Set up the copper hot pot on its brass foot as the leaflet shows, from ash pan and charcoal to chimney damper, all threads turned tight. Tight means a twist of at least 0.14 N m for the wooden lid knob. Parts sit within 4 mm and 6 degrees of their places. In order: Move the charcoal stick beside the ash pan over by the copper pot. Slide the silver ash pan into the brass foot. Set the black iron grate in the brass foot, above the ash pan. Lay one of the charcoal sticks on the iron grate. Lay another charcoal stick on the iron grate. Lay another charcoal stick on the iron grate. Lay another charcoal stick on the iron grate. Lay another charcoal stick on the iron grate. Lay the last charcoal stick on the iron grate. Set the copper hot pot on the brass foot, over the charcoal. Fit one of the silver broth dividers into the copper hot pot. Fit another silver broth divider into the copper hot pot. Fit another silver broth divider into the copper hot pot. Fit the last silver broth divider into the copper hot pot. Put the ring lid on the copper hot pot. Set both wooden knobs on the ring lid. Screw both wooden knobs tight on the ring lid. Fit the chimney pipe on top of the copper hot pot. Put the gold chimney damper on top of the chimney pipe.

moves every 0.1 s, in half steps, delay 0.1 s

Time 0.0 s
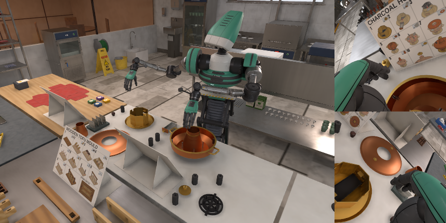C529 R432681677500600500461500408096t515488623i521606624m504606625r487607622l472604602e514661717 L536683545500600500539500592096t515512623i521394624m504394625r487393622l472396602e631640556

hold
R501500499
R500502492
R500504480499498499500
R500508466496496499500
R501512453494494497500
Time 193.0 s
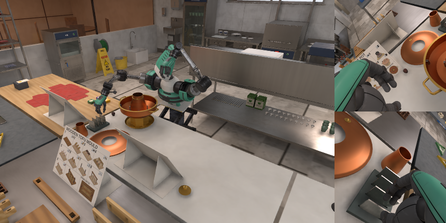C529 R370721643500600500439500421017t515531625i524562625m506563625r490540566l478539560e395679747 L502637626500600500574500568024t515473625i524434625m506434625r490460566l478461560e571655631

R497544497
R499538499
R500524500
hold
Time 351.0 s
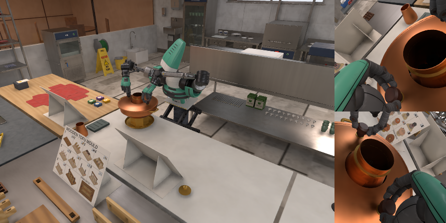C529 R424691665500600501492501400024t515528624i524565625m506567625r490542557l479541552e412660771 L466690635501600500590499543023t516472624i524435625m505432625r490459557l479460552e570647619

R501498499499614501500 L503496497501610501500r500498499l500499499
R500498500499616501500 L503498497503612500500e481560473
R499498499501618501500e515440414 L501498499503616500500
R499498499501618501500 L501498499503618500500
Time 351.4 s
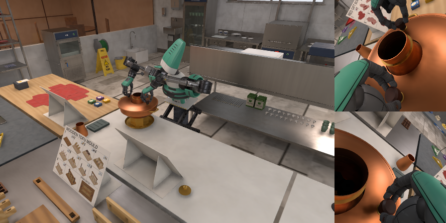C529 R424691665501600500430500429024t515528624i524565625m506568625r490542556l478542551e414651764 L466690634501600499597499475023t516472624i524435625m505432625r490458556l478459551e570656615

R500498497501618501500e537438396 L501498501504618499500
R500498500501618501500 L501498501503618497500e402524505
R500498500501608501500 L501498501503608497500
R501498501503568500500 L500498503501568499500
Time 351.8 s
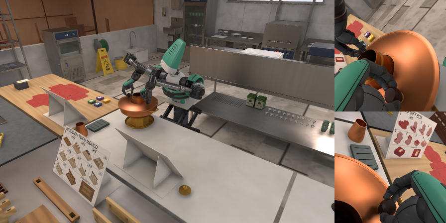C529 R424691665500600499400500504024t515528624i524565625m506568625r490542556l478542551e420640745 L467689634500600499547500412023t516472624i524435625m505432625r490457556l478459551e554664613

R501498501503526500500
hold
hold
hold
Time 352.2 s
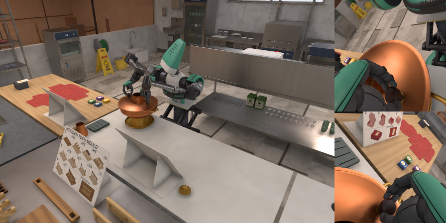C529 R423691665500600500406500533024t515528624i524565625m506568625r490542556l478542551e423638737 L467689634499600500519500402023t516472624i524435625m505433625r490457556l478459551e546665614

R501498501 L500498503501500499500t499478493l500499500
R501498501500502500500t503518495i499491498m500491497 Lt499482495i499508498m501509497
R500498503500506500500t501507498i500497499m500496499 L500496503501506499500t499493498i499503499m500504499
R499498501500510500500t500499500i500501500m500501500 L499496501501510499500t500501500i500499500m500499500l500501500
R497498500500504500500t500499500m500501500 L497498500500504500500t500501500
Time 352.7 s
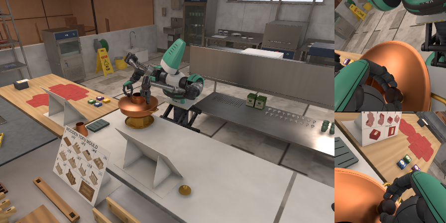C529 R423691665500600500407500535025t515527624i524565625m506568625r490542556l478542551e423638737 L467689634500600500516500401025t516473625i524435625m506432625r490457556l478458551e546665615

R500498500500490500500t500499500i499502500m500502500 L499498501499488499500t500501500i500498500m500498500
R501498501500450500500t500499500i500503500m500502500e489502540 L500498500499450499500t500501500i500498500m500497500e547490490
R501498501500412500500t500495500i500506500m500505500r500500501l500500501 L500500500500410500500t500505500i500495500m500495500r500501501l501500501
R503498503500390500500t500495500m500504500r500500503l500498504 L501498501499388501500t500506500i499494500r500503503l501500503e602480488
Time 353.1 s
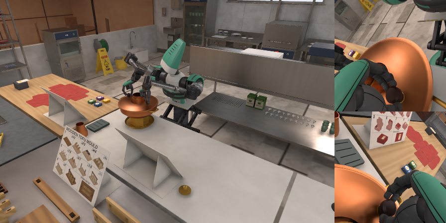C529 R423691665500600500401500515030t514524625i524568625m506570625r490542556l478542551e422638739 L466689634501600500537499407030t516475625i524431626m505430625r490457556l478459551e548664614

R503498503500384500500t501496500m500502500r500499503l500499503 L501498504500382503500t499504500m501498500r500502507l501501503
R501498504500382500500t501499500r500498507l501498505e468560601 L500496503500382503500i500498500l501501506e585458511
R500500503500382500500m500499500l501500503 L499498501501384501500r500500504l500501504
R500500503500384500500r500500504l500500503 L499498501501386501500i500501500r500500502
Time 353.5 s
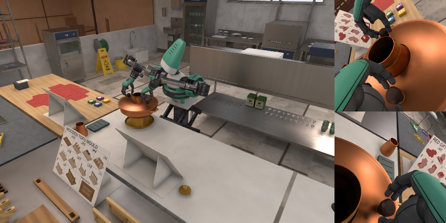C529 R424691665500600501421501439038t515520624i524572625m506573625r490541562l478540556e415647758 L466689634501600500593499464038t515480625i524426625m506427625r490459562l479460556e567659613

R500500503499388499500r500500502l500500502 L499498501500386503500r500500502l500500502e516432532
R499500501499388499500r500500502 L499498501499386501500r500500502
R497498503499384499500 L499498501497384500500r500500502e461420546
R497500503499384499500l501500501e491522492 L497500500497382500500l500500501
